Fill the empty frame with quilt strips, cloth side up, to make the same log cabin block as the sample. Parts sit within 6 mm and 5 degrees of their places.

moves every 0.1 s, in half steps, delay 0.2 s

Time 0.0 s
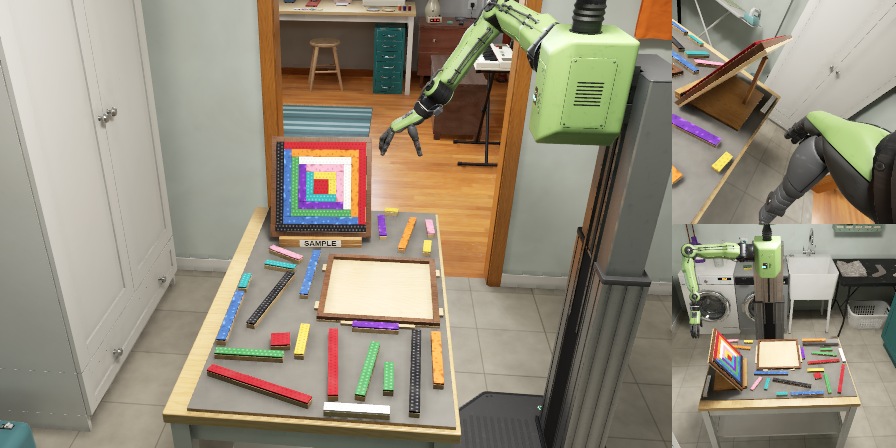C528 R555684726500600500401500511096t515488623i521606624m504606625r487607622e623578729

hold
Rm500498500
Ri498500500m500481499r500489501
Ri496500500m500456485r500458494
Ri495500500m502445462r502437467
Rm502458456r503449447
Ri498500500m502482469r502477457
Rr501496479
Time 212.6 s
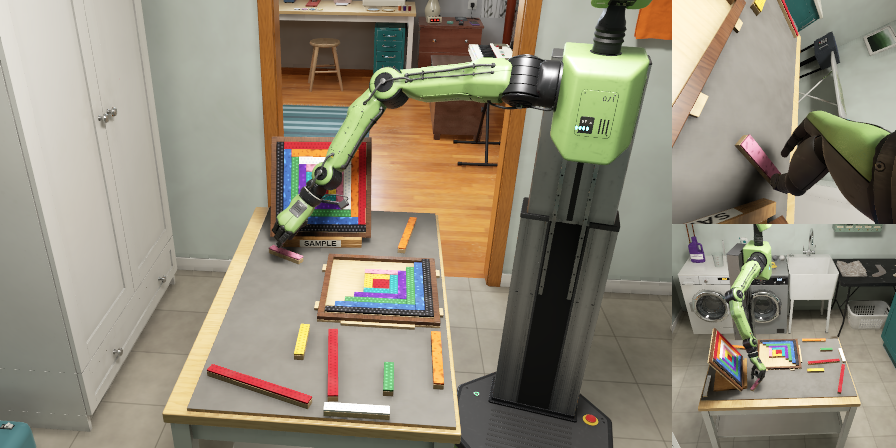C528 R466716639466587537442511420016t515525624i515569625m507543574r490540566e537614660

R504528502486500504500
R504534502487500506500
R501532502494500506500
R501526497497500507500
R499518496
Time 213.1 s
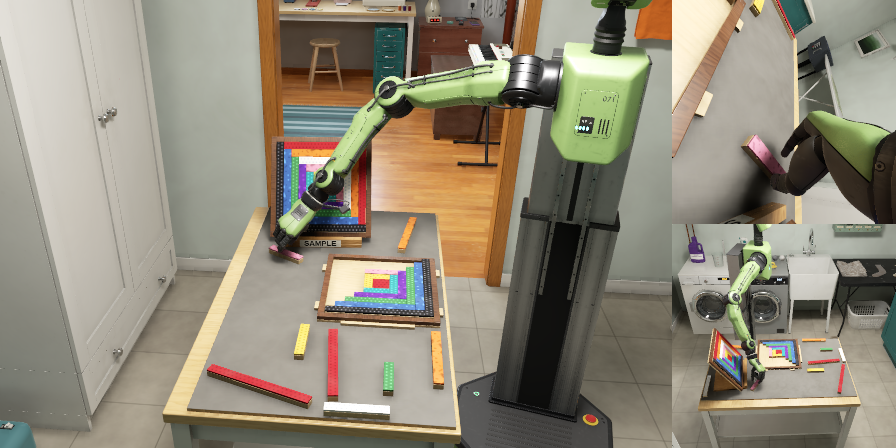C528 R467721639463588531441504419016t515525624i515569625m507543574r490540566e542623666

R502508499
hold
R500500500
hold
Rt500504500i500496500
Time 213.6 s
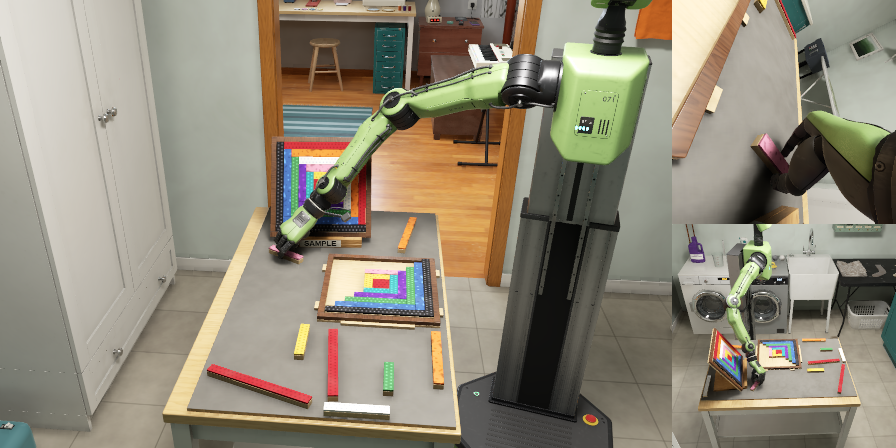C528 R467725639461587529441501419016t515525624i515569625m507543574r490540566e546630667

hold
Rt500504500i500495500
Rt499504500i500495500
Rt499504500i500495500
Rt500499500i500499500
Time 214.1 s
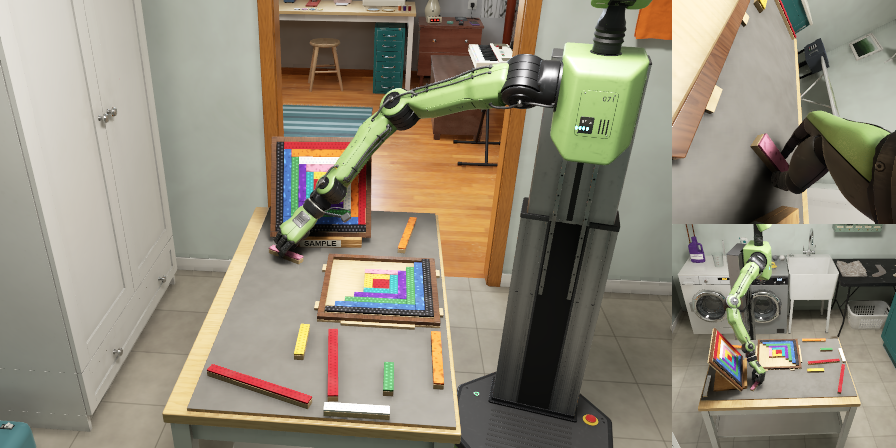C528 R467725639461587529441501419011t516528624i515565625m507543574r490540566e546630667

Rt501505498i501494498m500500499
Rt501512496i502488496m500500497r500500497
R500498500t502517494i503484494
R500484500503500498500t501516495m500500497r500500497
R498470494505500497500m500500497r500500497
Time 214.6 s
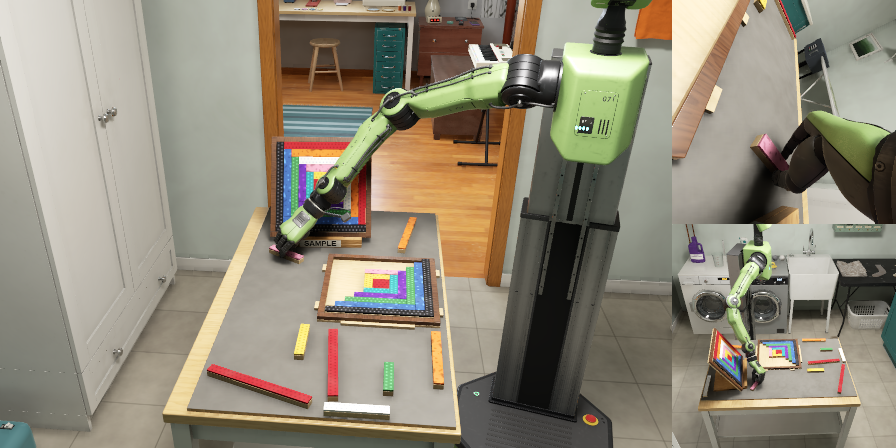C528 R467725639461587529441501419007t515530624i516562625m507543573r490541564e546630667

R495458470504506502500m500500497
R494454444504514509500m500500497r500500497
R500456421498522518500t502516496m500500497r500500497
R511462409489528524500
R526472409484536523500m500500497r500501497
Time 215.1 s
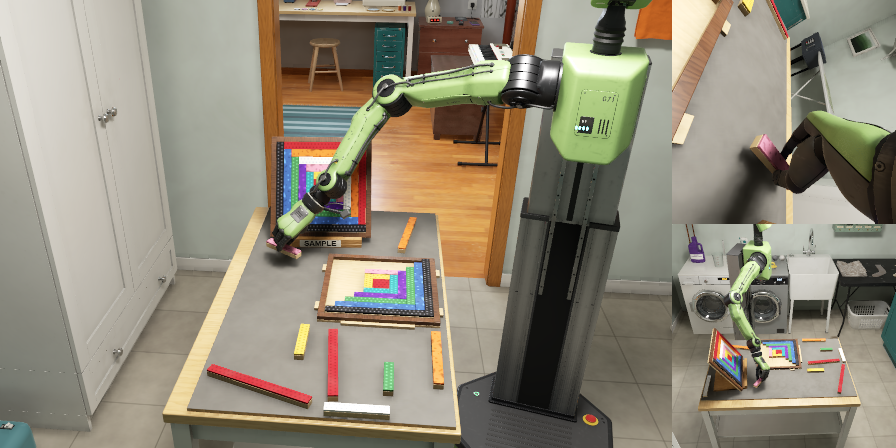C528 R466715631459585534436500423007t515531624i516562625m507543568r490541560e540620663

R540482411484542515500
R553492410484546505500t502516495m500500497
R560496410488546496500m500501498r500501499
R569500412495546484500
R577502413501546476500
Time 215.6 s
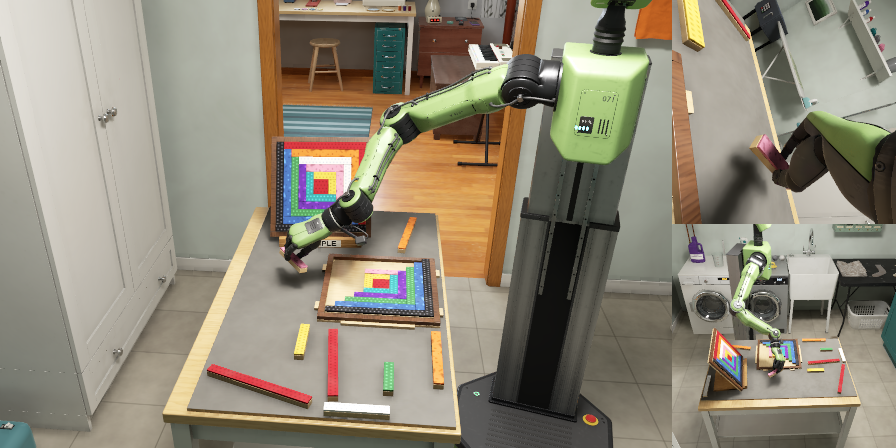C528 R476711606463584538413482454007t515531624i516562625m507544564r490542556e546638660

R582506417504540466500
R582510422508534461500
R581512427510528457500
R577514435510522457500
R561512450510514467500
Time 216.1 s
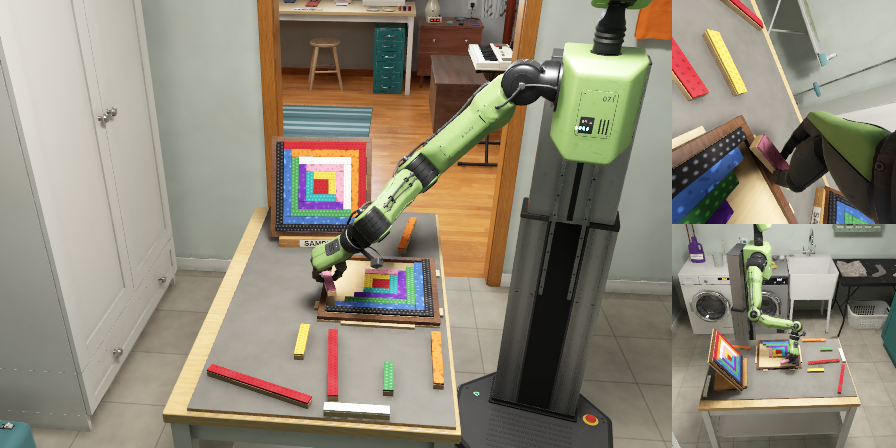C528 R499713583505588548401511490007t515531624i516562625m507544563r490542556e555662632

R540506469507506478500
R520502487502502489500
hold
hold
Rt503516495i501485495m500501499r500501500
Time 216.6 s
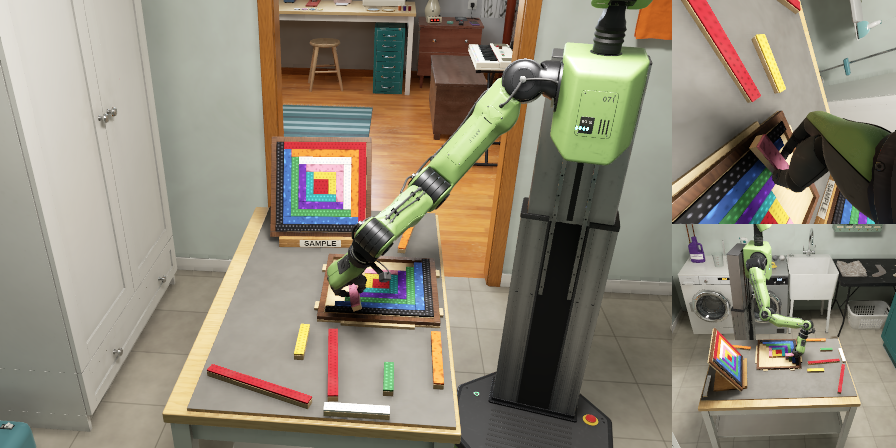C528 R512714573528581551406533500007t515531624i516562625m507544563r490542556e560664612

hold
R500500500500500500500
B495500496
B483500484
B469501470
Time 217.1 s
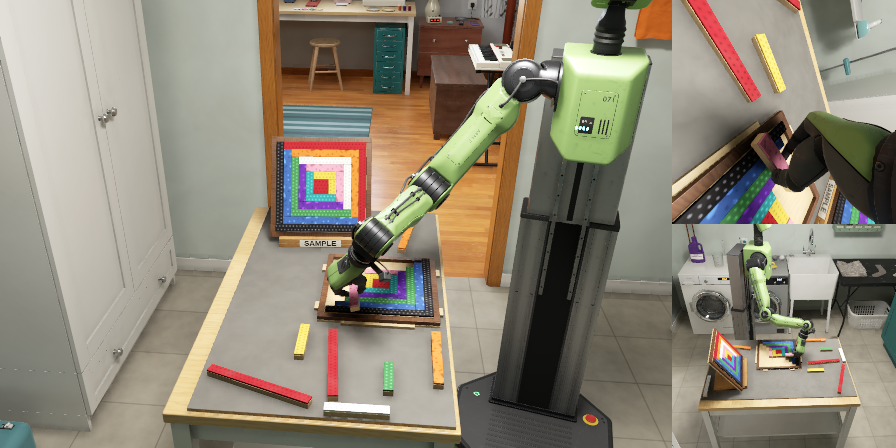C528 R512715573528581551406533500008t517531624i515562625m507545562r490543556e560665612

R502496511 B463501463
B467501469
B481500482
hold
R496504483
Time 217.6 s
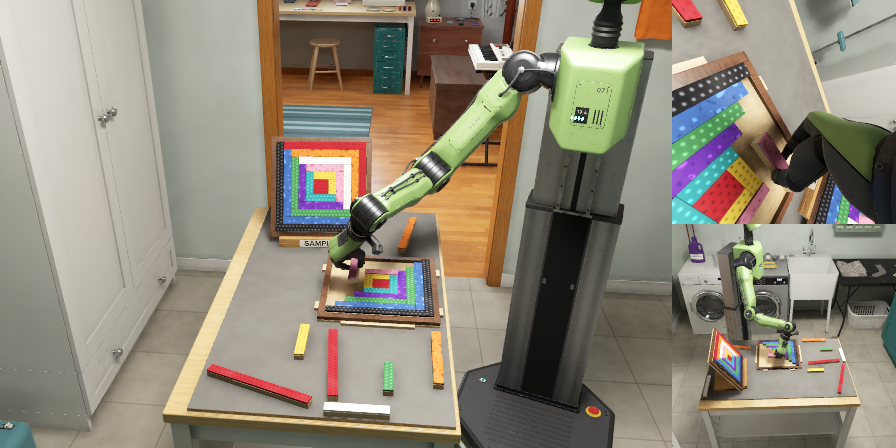C528 R513714603533581548406533509008t517531624i515562625m507545562r490543556e564664635

hold
hold
hold
hold
Rt500516495
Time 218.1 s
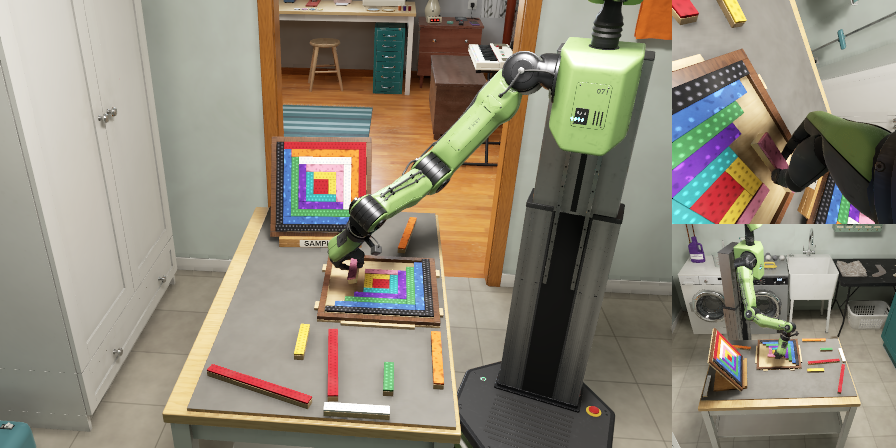C528 R512715603533581548406533510008t517531624i515562625m507545562r490543556e565664637

hold
hold
R504510502498500504500
R505520504494500506500
R504530499
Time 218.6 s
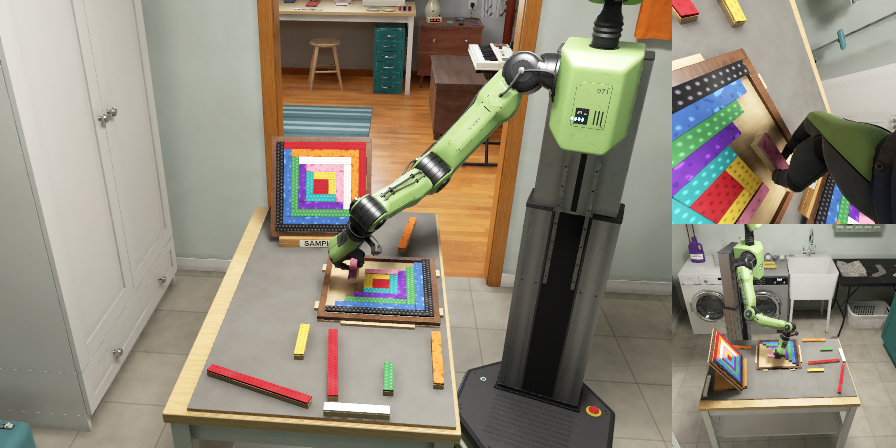C528 R513715604533581548406532510008t516531624i515562625m507545562r490543556e565664637

R503532498499500498500
R508524494499500496500
R513510494
R513502491499500498500
R509500489499500496500
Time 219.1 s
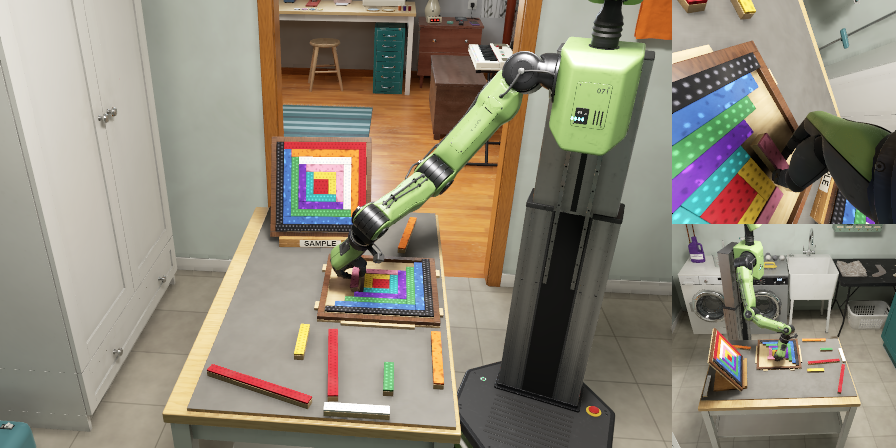C528 R514722603533583546406533509008t516531624i515562625m507545562r490543556e567666638

R504500488
R499500488499500496500
hold
R500500500
hold
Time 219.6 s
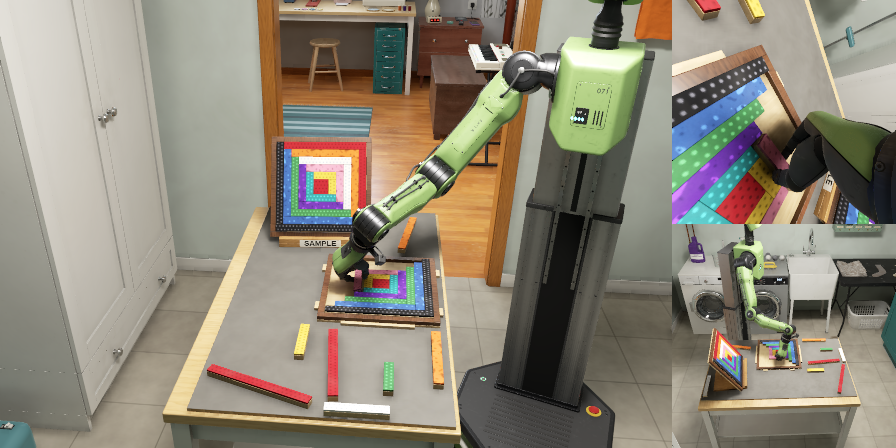C528 R516722601536582545407536509008t515531624i515562625m507545562r490543556e567666635

hold
R500500500
hold
Rt501512496i502488496
Rt500504499i500496499
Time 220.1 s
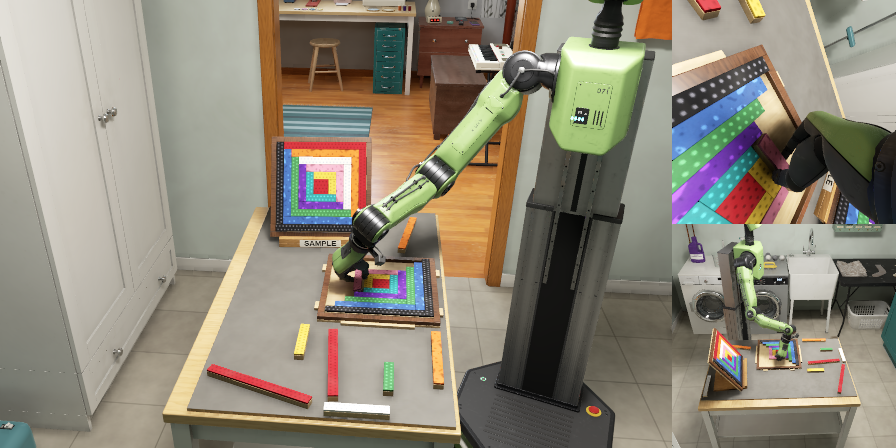C528 R516722601536582546407536509008t516531624i515562625m507545562r490543556e567666635

Rt500499500i500501500
Rt500498500i500502500
Rt500497500i500503500
Rt500496500i500504500
Ri500503500m500500501r500499501
Ri500502500m500499505r500498505
R500498500500500500500i500501500m500499506r500499505
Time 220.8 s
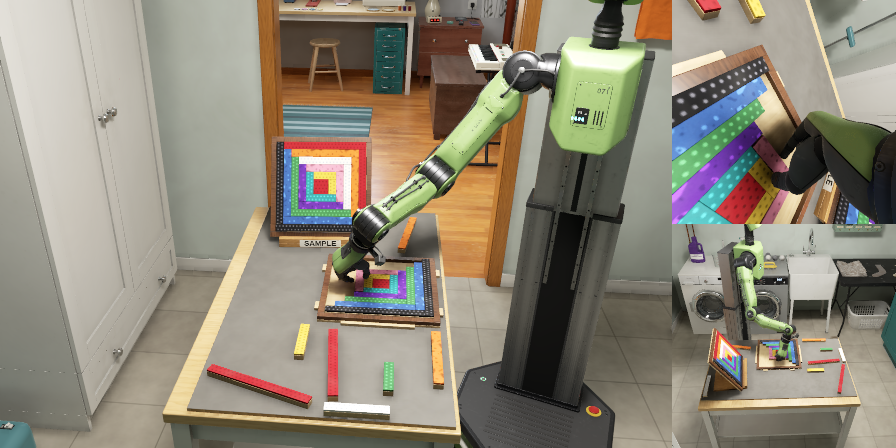C528 R516722601536582546407536509014t515527624i515567625m507545562r490543556e567666635

R502486499t500499500m499500506r500499505
R498472494499496503500m499501504r500499505
R487464466492476503500m500500502r500499505
R476462432485452503500m500500502
R473468412483436507500m500500502
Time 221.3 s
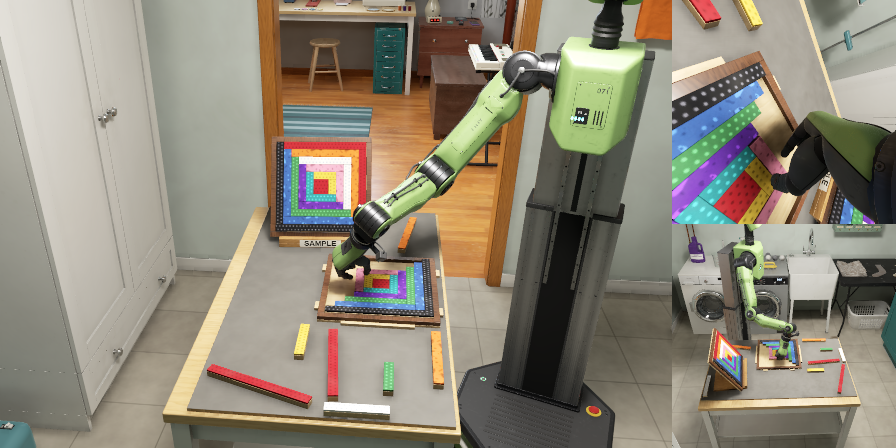C528 R515718599533582546406535505017t515525624i515569625m506545570r490541563e567666635

R476478406482430509500m500500502
R479490406484430513500m500500502
R481498409487430516500
R484506410488430522500m500500502
R485512409490430525500
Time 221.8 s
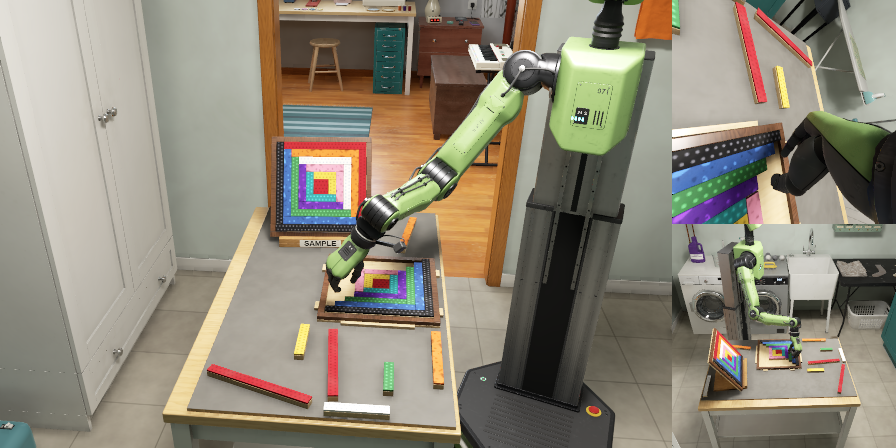C528 R506712575497590543420524445017t515525624i515569625m506544572r490541566e568666630

R490518413493434529500m500499501
R493518421492440532500m500499501
R498516439493454526500
R499510462496472519500
R501506483497486509500
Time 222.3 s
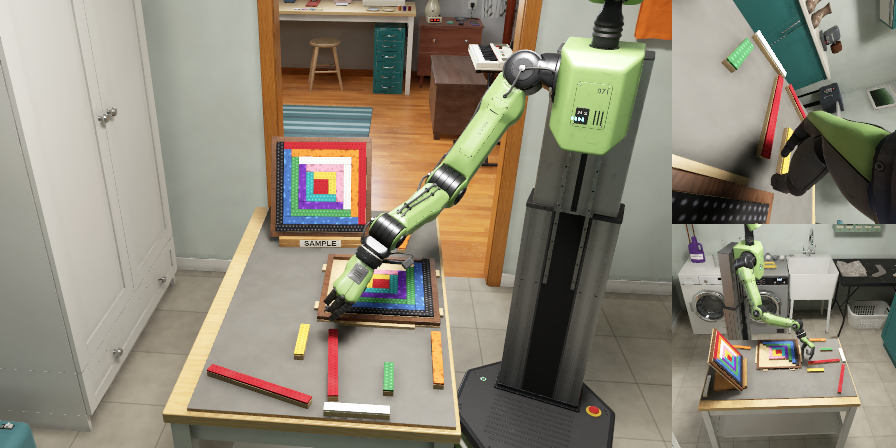C528 R501715552453585522463503407016t515525624i515569625m506543574r490541566e573668624

R501504494
hold
hold
B501500501
B509500508
B523500521
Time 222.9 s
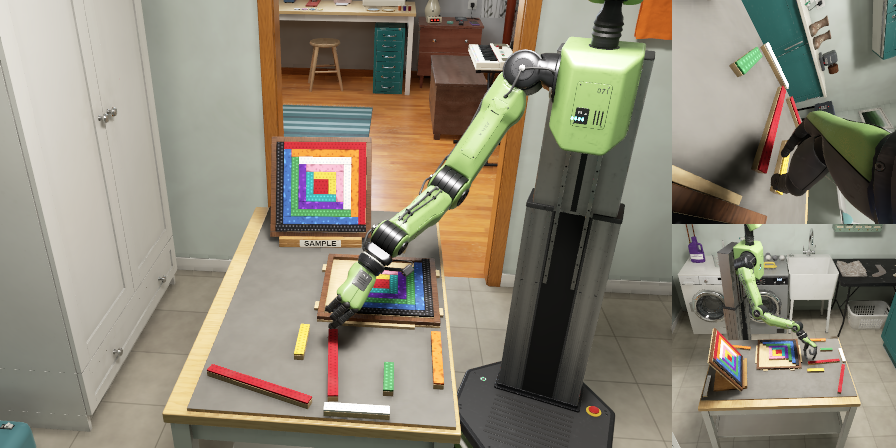C528 R501716548446583516471500404016t515525624i515569625m506543574r490541566e574669623

R498502494 B538501537
R498506487 B549502548
B553503550
B550503547
B541502538
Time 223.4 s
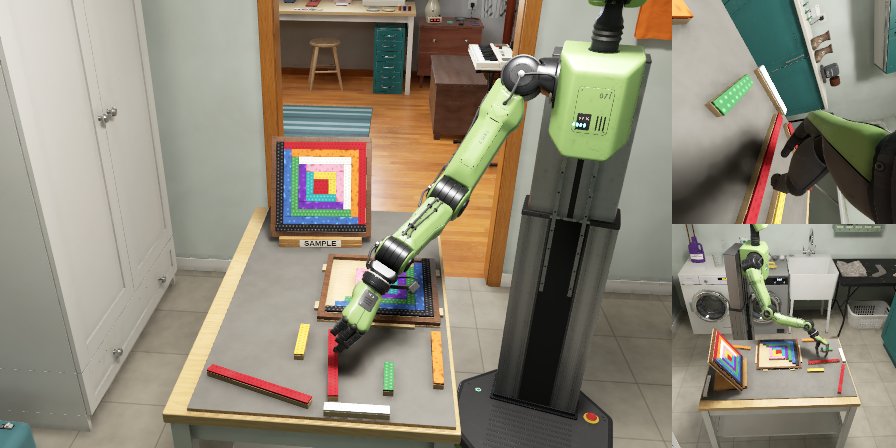C528 R503715527445583512478499402016t515525624i515569625m506543574r490541566e570669602

B527501525
B511501511
R499496510
hold
hold
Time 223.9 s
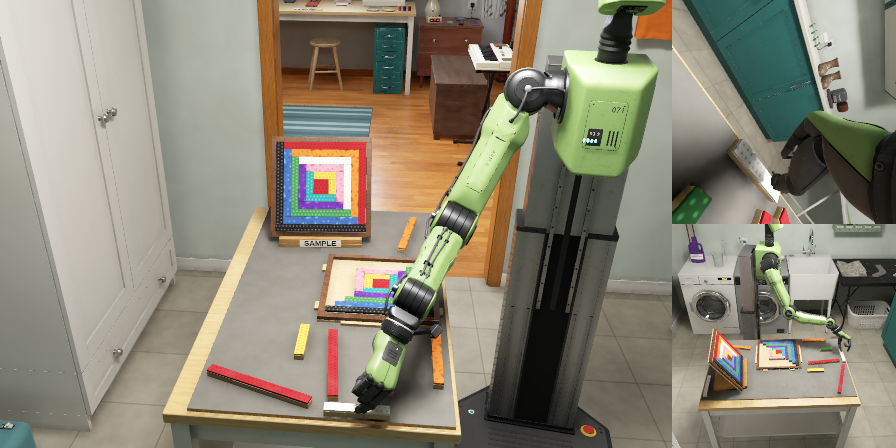C528 R513717483444583505492500400016t515525624i515569625m506543574r490541566e569668573

hold
hold
hold
hold
R499514506 B500500500
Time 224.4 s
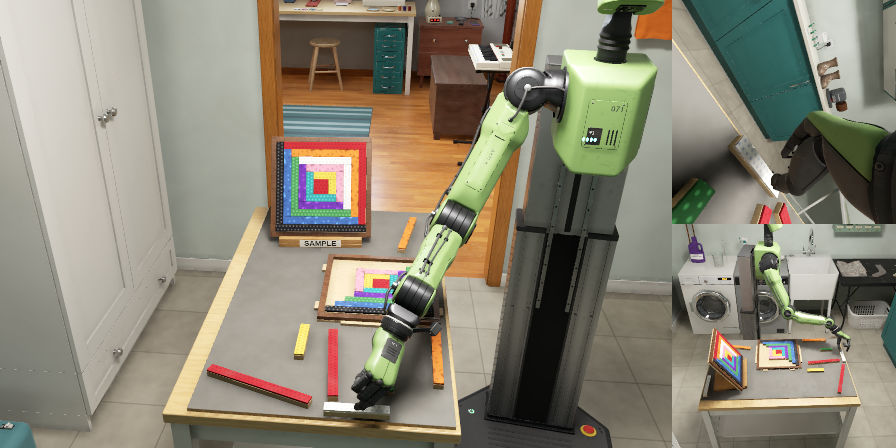C528 R512716485444583505491500400016t515525624i515569625m506543574r490541566e569669574

R497532509499500498500
R497536507
R499528503501500497500
R500520500
R502516499
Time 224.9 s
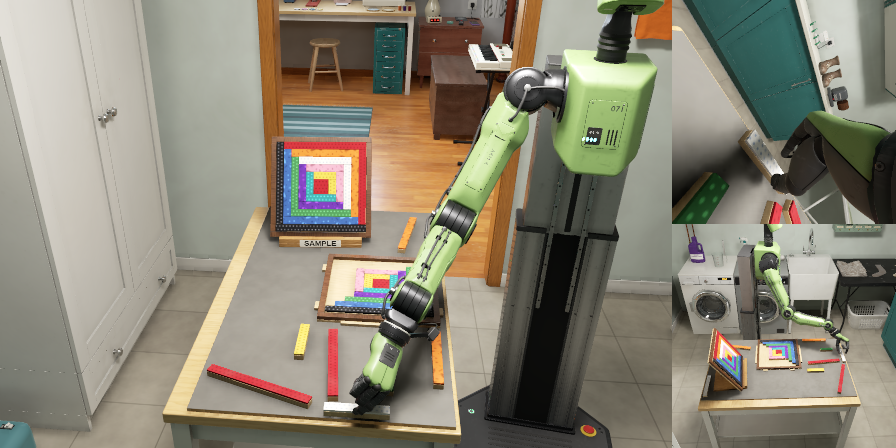C528 R512721487444583505491499400016t515525624i515569625m506543574r490541566e569669574

hold
R500502500
hold
hold
Rt500503500i500496500
Rt500504500i500495500
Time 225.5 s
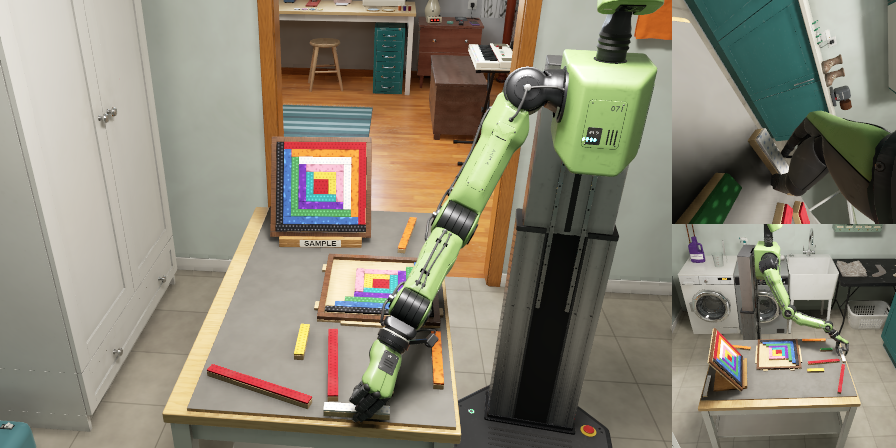C528 R512725487445584505491500400016t515525624i515569625m506543574r490541566e569669573

Rt500504500i500495500
Rt500504500i500495500
Rt500504500i500495500
Rt500499500i500499500
Rt500506499i501493498m500500499r500500499
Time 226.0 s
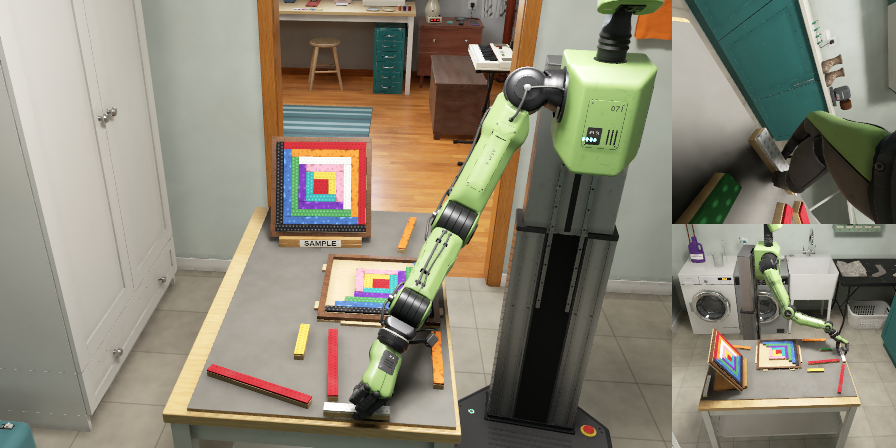C528 R512725487445584505491500400009t515529624i515564626m506543574r490541566e569669573

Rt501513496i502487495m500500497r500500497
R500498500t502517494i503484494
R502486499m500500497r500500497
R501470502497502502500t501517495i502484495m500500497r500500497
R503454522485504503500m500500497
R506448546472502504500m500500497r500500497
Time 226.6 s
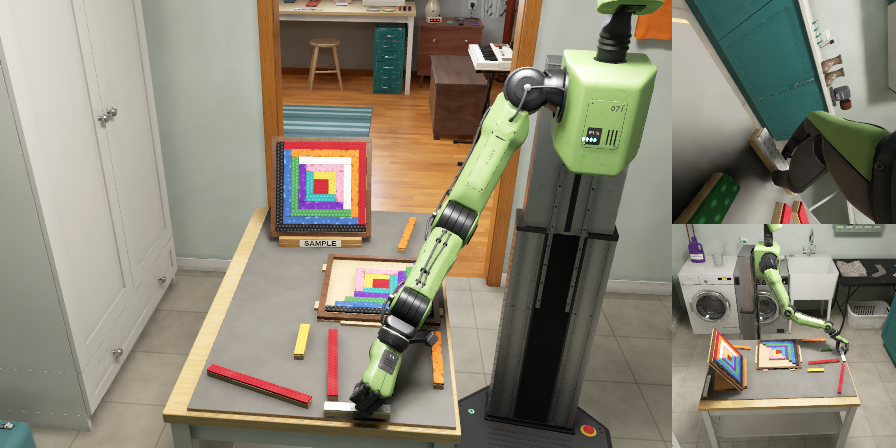C528 R512724487445583505491500400007t515530624i516561625m507543571r490541563e569669573

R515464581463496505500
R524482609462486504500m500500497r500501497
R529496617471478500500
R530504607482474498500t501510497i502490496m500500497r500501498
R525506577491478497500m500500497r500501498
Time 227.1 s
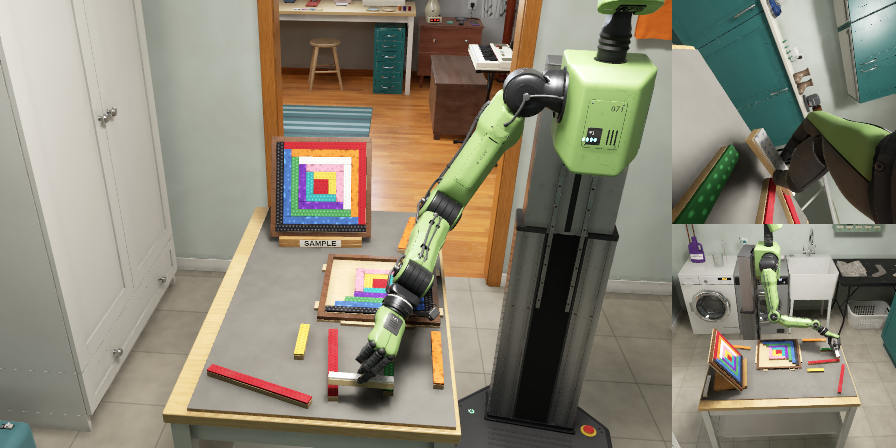C528 R515714502442580482494474403000t515537622i517554623m507544567r490541559e564673604

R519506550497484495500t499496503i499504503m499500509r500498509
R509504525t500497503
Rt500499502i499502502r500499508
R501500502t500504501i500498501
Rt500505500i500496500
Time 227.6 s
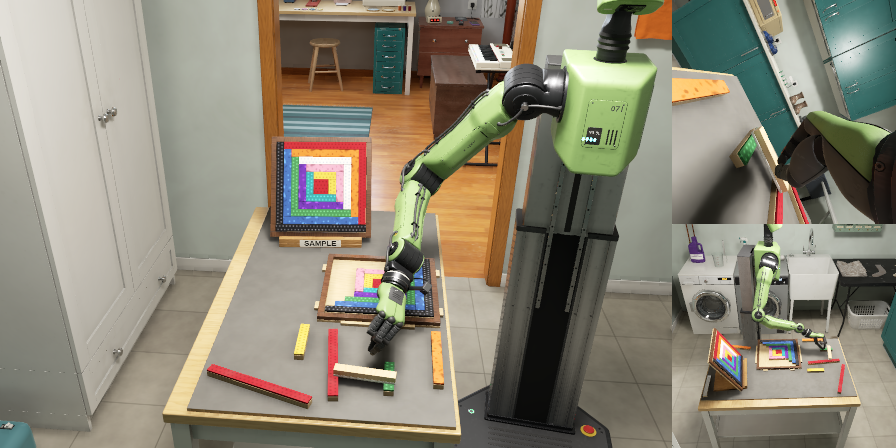C528 R521714520449579466509466407000t515538624i516554625m506543572r490540564e557663628

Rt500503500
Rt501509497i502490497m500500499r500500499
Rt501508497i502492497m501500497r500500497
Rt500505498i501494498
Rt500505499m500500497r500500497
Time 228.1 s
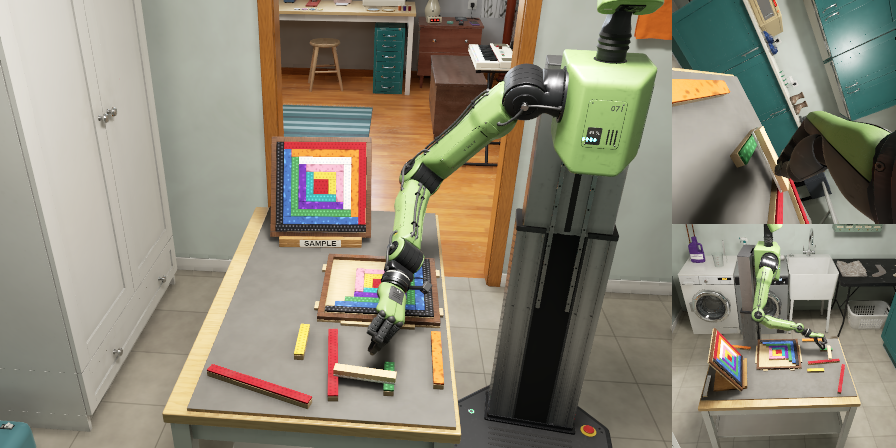C528 R521714520449579466509466407000t515541625i516552626m506544574r490540566e557663628

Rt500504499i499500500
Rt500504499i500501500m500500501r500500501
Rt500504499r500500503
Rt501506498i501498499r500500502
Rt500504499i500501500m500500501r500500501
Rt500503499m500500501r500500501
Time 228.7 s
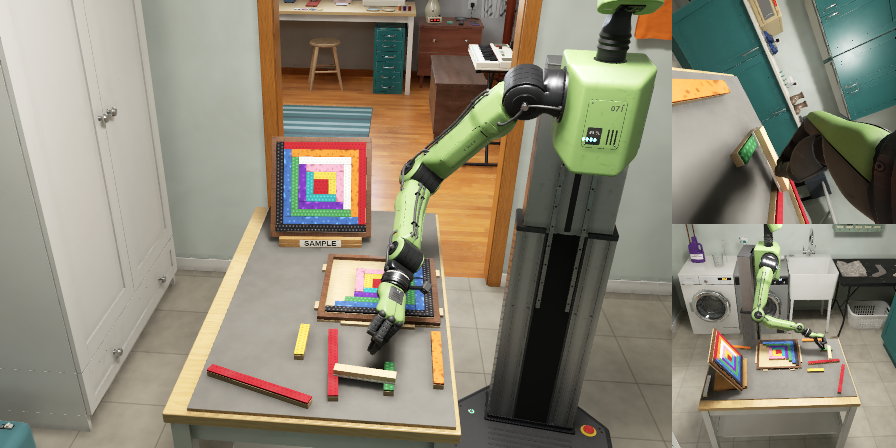C528 R521714520449579466509466406000t515539625i517551625m506544572r490540564e557663628

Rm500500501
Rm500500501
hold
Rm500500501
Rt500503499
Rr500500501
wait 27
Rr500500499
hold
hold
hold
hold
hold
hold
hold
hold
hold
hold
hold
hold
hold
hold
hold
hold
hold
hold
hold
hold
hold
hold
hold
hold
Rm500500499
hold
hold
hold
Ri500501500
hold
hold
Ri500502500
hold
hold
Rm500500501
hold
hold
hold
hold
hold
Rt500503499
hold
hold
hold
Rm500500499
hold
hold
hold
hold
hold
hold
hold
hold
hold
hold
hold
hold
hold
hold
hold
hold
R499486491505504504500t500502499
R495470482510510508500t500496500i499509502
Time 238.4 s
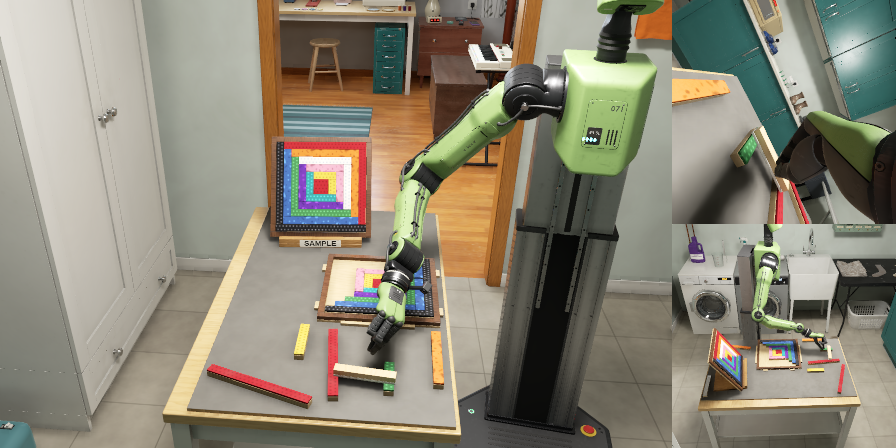C528 R521714520449579466509466406000t515539625i517550625m506544573r490540565e557663628

R494456473517516511500t500487500i498518502m500500501r500500501
R493446468519522511500t500484499i498519501
R492438467522524507500t500488499i498519500
R492436469523524506500i499511498
R492434474523524502500t500499500i499503498
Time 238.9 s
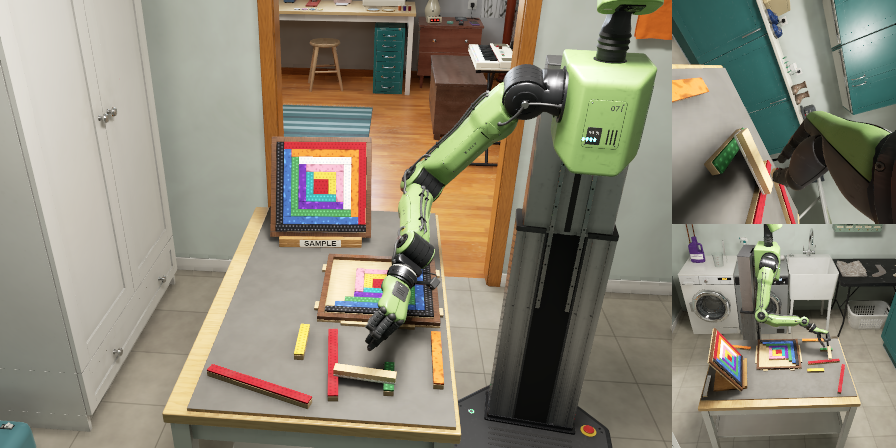C528 R519706515441578481500477403010t515528625i516563628m506544574r490540566e557666621

R493436478522522497500
R495450484518516498500
R496466491512510497500
R498484497t500501500
R498494501
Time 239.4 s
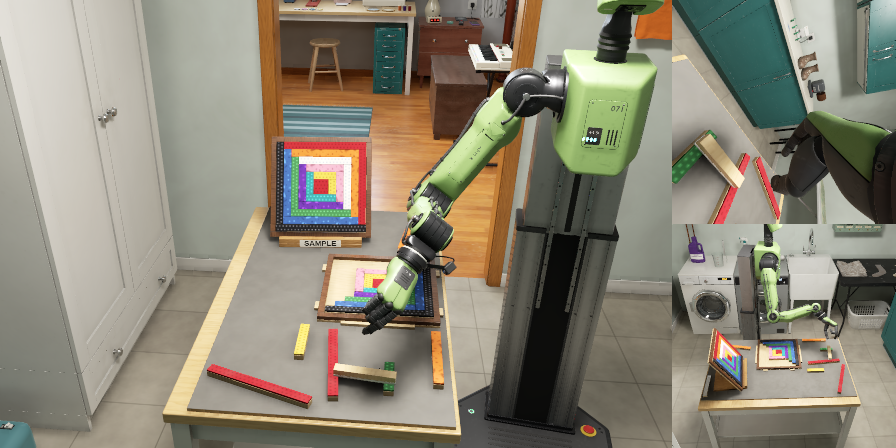C528 R518689509439579509481496402019t515523624i515571625m507544574r490540566e559669600

hold
R498500501500500500500
hold
R500508500e500508500
R500522500e500524500
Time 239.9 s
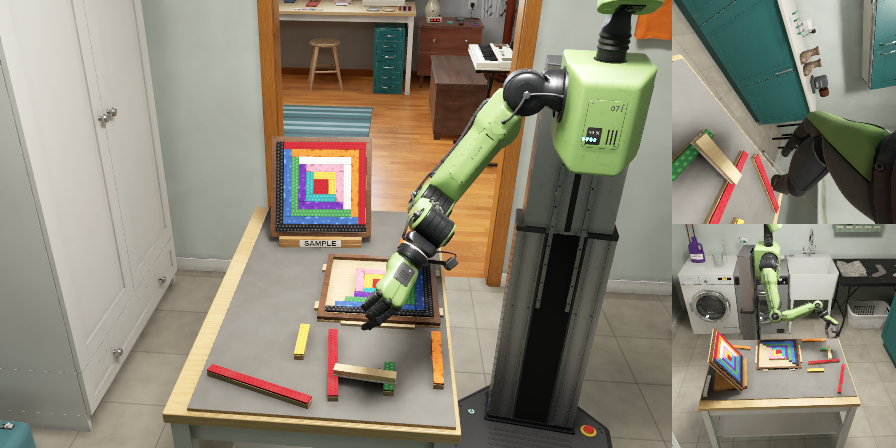C528 R517687509440579512479499402018t515524624i515571625m507544574r490540566e559669597

R500538500e500538500
R502548499e503544501
R502554499e504546502
R500550500e501544502
R501542502e500542500
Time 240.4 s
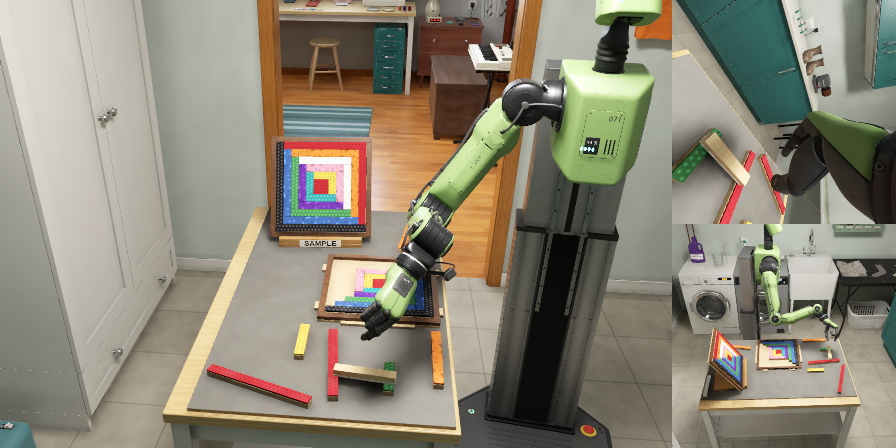C528 R517695509440579512479499402018t515524624i515571625m507544574r490540566e559676597

R503540501e500542500
R502544499e502544499
R502540499e501542497
R500526500e498536497
R500510500e498518497
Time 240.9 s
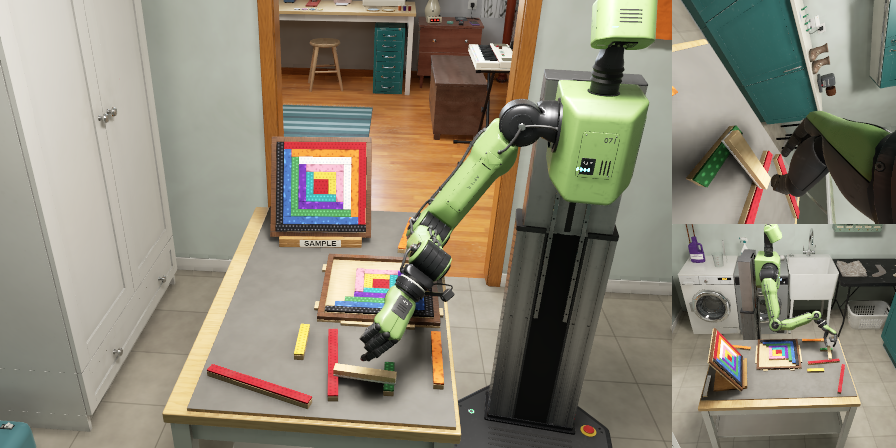C528 R517708509440579512479499402018t515524624i515571625m507544574r490540566e559688597

hold
hold
hold
hold
R499518498
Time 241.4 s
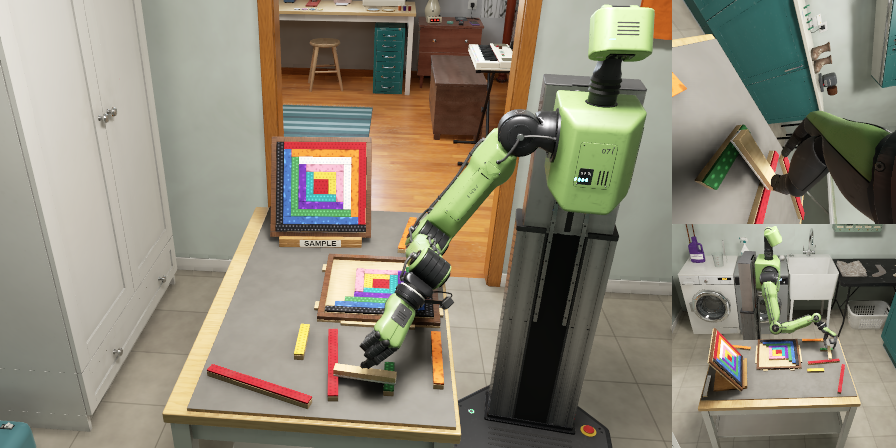C528 R517711509440579512479499402018t515524624i515571625m507544574r490540566e559693597

R497534499502498499500
R498536501501498497500
R500530500501500497500
R500522500501500497500
R502516499
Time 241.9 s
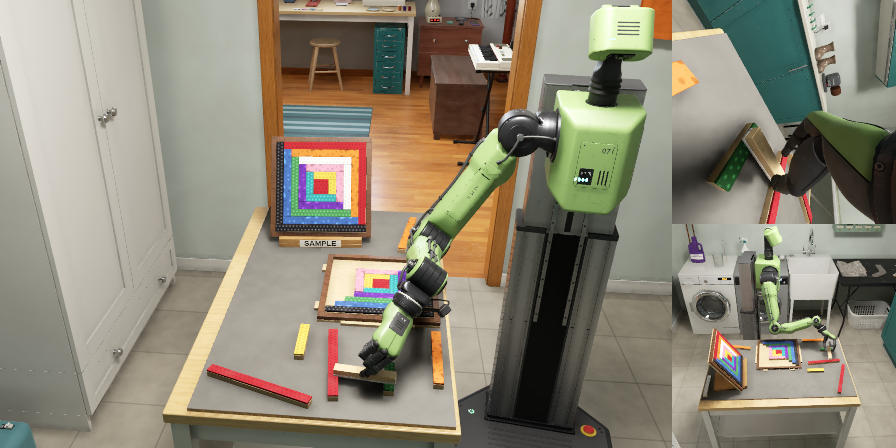C528 R517718509441580512480500402018t515524624i515571625m507544574r490540566e560694598

R502510499
hold
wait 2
Rt500504500i500497500
hold
Ri500497500
